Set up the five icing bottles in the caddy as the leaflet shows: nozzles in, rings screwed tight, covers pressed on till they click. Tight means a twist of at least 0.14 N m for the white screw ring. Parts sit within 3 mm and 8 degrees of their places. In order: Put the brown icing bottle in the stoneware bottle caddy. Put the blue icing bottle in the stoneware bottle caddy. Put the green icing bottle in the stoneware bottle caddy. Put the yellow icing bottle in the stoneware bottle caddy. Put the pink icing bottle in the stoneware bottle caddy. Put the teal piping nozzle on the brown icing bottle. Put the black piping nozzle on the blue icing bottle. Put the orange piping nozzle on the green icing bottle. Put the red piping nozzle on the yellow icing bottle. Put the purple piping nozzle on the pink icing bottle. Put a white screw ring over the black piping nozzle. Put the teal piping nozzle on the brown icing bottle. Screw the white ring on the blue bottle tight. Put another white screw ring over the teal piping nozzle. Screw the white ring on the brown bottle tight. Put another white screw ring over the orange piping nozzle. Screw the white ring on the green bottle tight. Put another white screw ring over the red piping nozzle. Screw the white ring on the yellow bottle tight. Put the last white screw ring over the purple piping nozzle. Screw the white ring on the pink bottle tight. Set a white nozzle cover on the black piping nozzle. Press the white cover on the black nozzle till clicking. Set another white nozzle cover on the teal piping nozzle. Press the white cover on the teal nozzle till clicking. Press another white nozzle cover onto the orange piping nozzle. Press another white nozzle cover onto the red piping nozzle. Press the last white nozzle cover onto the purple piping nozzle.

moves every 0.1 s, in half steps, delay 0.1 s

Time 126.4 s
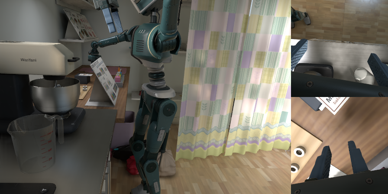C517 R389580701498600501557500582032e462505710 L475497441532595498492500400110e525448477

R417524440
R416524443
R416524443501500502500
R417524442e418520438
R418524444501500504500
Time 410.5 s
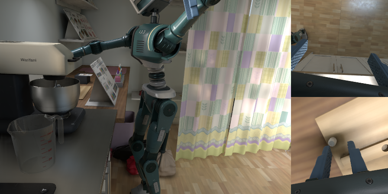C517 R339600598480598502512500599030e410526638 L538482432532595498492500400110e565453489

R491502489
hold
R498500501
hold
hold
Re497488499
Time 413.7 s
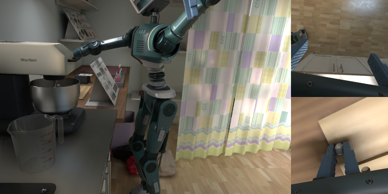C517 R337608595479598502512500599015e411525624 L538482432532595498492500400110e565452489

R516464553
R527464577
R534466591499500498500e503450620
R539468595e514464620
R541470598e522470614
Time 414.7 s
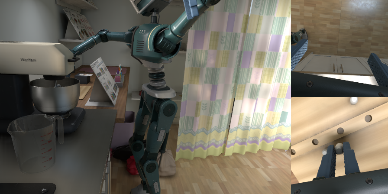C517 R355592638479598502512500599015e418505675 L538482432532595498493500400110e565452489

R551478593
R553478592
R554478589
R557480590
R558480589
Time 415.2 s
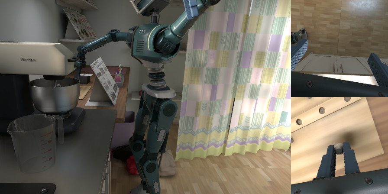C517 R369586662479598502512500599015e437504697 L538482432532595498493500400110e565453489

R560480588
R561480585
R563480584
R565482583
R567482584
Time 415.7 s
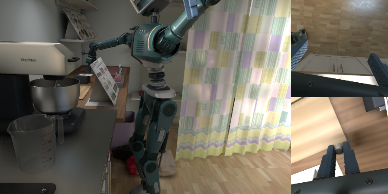C517 R385581685480598502512501599015e462510710 L538482432532595498493500400110e565453489

R571482582
R573482578
R572484577e590518501
R575484577e591518495
R576484575e584514490
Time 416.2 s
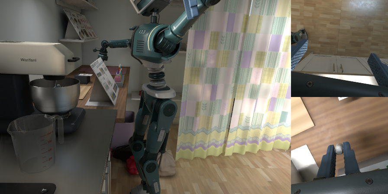C517 R405576706480598502512501599015e488515713 L538482432532595498492500400110e565453489

R578484574e582508487
R578486571e575504483
R580488570e572502481
R581488567e568500478
R578490562e561500478
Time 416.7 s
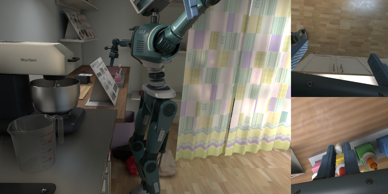C517 R426572724480598502512501599015e509518709 L538482432532595498493500400110e565453489

R568494552e548498480
R556498542e539498483
R537500530e524500489
R523502517
R511502508
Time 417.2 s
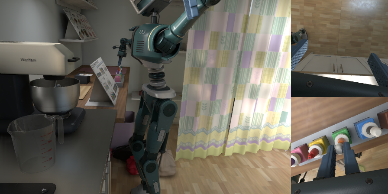C517 R441571735480598502512501599015e520518704 L538482432532595498493500400110e565453489

R504502503501500502500
hold
hold
hold
R496502500
R491506500
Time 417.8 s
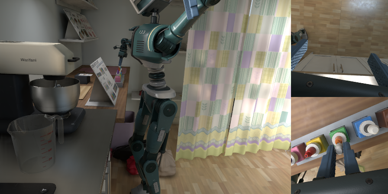C517 R442571736479598502512500599015e521518704 L538482432532595498492500400110e565453489

R490508499
R492508498
R496510500
R498510501
R500512500
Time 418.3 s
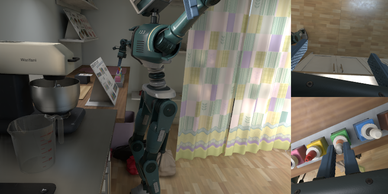C517 R440573736479598502512500599015e520518705 L538482432532595498492500400110e565453489

R500500500
hold
hold
hold
hold
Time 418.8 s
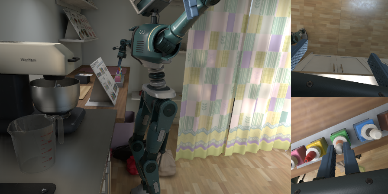C517 R440573736479598502512500599015e520518705 L538482432532595498492500400110e565453489

hold
hold
hold
R500496500
R502494499
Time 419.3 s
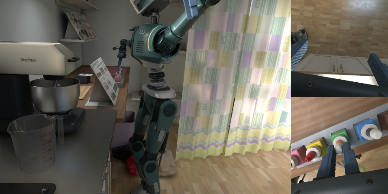C517 R440573736479598502512500599015e520518705 L538482432532595498492500400110e565453489

hold
R502502499
R502508499
R502510499
R500512500
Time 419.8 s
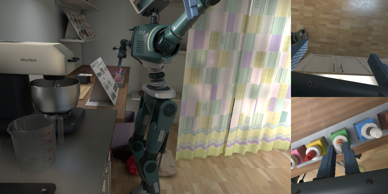C517 R440574736479598502512500599015e520518704 L538482432532595498492500400110e565453489

R500512500
hold
hold
hold
R500504500
R500508500
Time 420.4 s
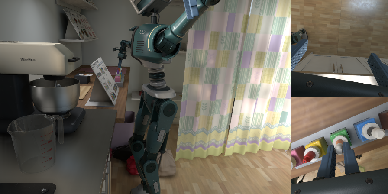C517 R440575736479598502512500599015e520518704 L538482432532595498492500400110e565453489

R500512500
R500516500
R500520500
R503524501
R503524501
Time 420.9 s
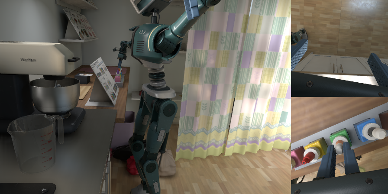C517 R440576736478598503512500599015e520519704 L538482431532595498492500400110e565453489

hold
hold
hold
R499502503500500500500
hold
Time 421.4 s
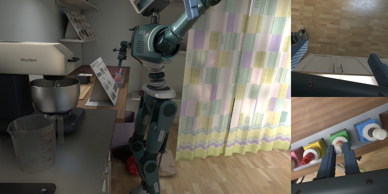C517 R440577736478597503512500599015e521519704 L538483431532595498492500400110e565453489

hold
R500504500
R500500500
hold
hold
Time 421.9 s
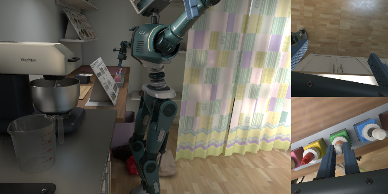C517 R440577736478597503512500599015e521519704 L538482432532595498493500400110e565453489

hold
hold
R500500500500500500510
hold
hold
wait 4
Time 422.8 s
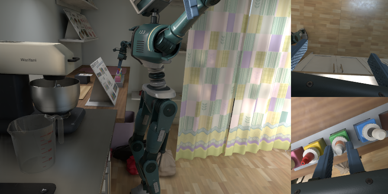C517 R440577736478597503512500599025e521518704 L538482432532595498492500400110e565453489

hold
R500492500499500498500
R502474499
R493464492
R479462479
R457474464e477492513
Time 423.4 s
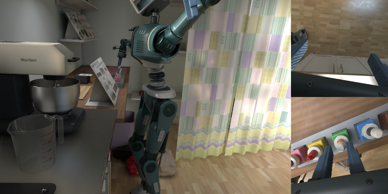C517 R439571735479598502512500599025e521516704 L538482432532595498492500400110e565453489

R437490448e458500519
R423504435499500498500e442502523
R418512431e431498524
R419518428e428498522
R420522430499500498500e419498520
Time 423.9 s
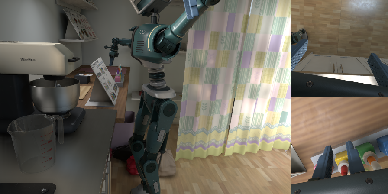C517 R421571720479598502512500599025e509515710 L538482432532595498493500400110e565453489

R418522431e413496516
R418524431e410496511
R420526430500500500505
R421526432
R421526432501500497500
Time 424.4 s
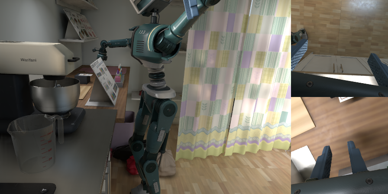C517 R400577702481598502512500599030e486514713 L538482432533595498492500400110e565453489

R421526432
R421528432
R421530432499500498500
R421530432
R422530434
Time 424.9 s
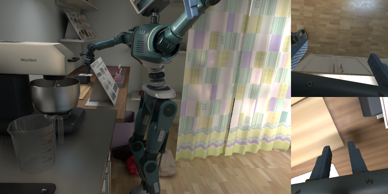C517 R378585684483599502512500599030e458509709 L538482432532595498492500400110e565453489

R419530433
R419530433500498500500e405494432 Le499500498
R421530432e410498424
R419528433500500500500
R423532435
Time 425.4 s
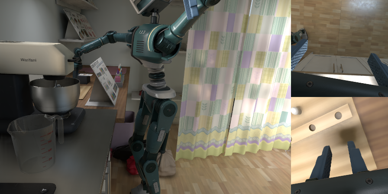C517 R357593666484599502511500599030e432507692 L538482432532595498492500400110e565453489

R424532437499500498500
R430530440
R441524451
R456516465
R471510477
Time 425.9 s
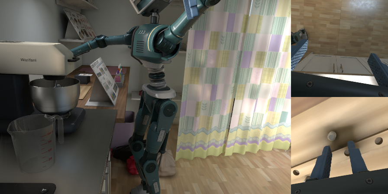C517 R339600651485599501512500599030e415516668 L538482432532595498492500400110e565453489

R484506488
R493504495
hold
hold
hold
R497516504
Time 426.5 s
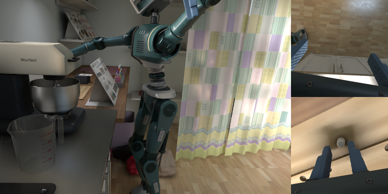C517 R336601649485599501512500599030e413519661 L538482432532595498492500400110e565453489

R497532506
R497538504
R500530500
R502516499
hold
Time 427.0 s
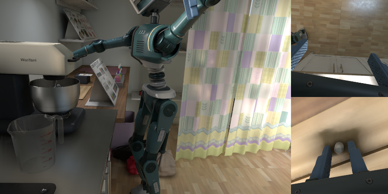C517 R335608649485599501512500599030e412524657 L538482432532595498492500400110e565453489

R498500501
R498500501500500500477
hold
hold
hold
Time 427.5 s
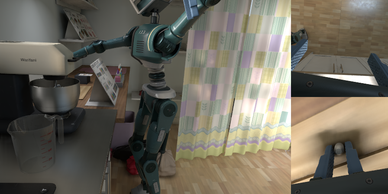C517 R335608650485599501512500599022e412525656 L538482432532595498492500400110e565453489

hold
hold
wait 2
R507486505
R517470514
R537458534
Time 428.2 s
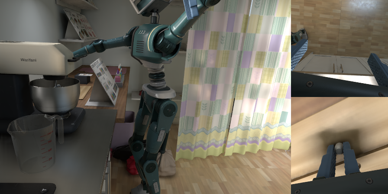C517 R336607650485599502512500599015e413524658 L538482432533595498492500400110e565453489

R557456549
R570458560
R578460562e560456599
R581464563e567462591
R582466564
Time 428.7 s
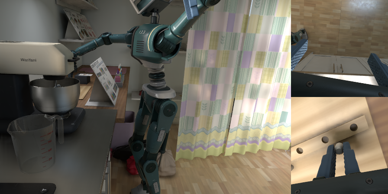C517 R352596664484599502512500599015e423511683 L538482432533595498492500400110e565453489

R581468563
R583470564
R584470561
R584470561
R583472559
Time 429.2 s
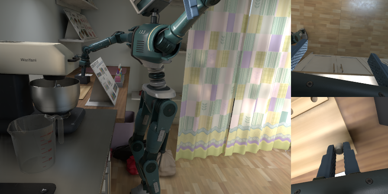C517 R372588678484599501512500599015e446507703 L538482432532595498492500400110e565453489

R587474557
R586474555e606522530
R586474555e608526522
R587476554e608524513
R589476553e606516505
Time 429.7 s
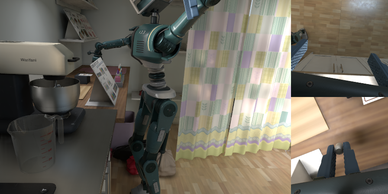C517 R395581693484599501512501599015e474512713 L538482432532595498493500400110e565453489

R591476552e604512497
R590478551e603508491
R590480551e599504484 Le496496505
R592480550e598500478
R590480546e590498473
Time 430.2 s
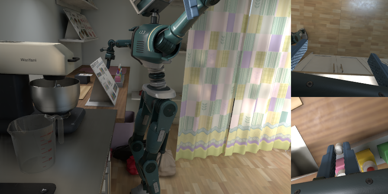C517 R422574708485599501512500599015e502516711 L538482432533595498493500400110e565453490

R585484542e584498469
R575490536e570498470
R560494530e556498473
R540500519e538498481
R525502511502500499500e521500488
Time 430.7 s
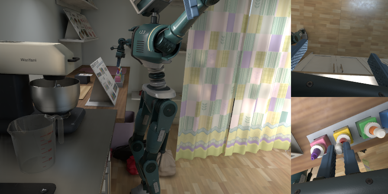C517 R441571717485599501512501599015e522515704 L538482432532595498492500400110e564452490

R512504505
R504502503
hold
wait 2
R496502500
R491504500
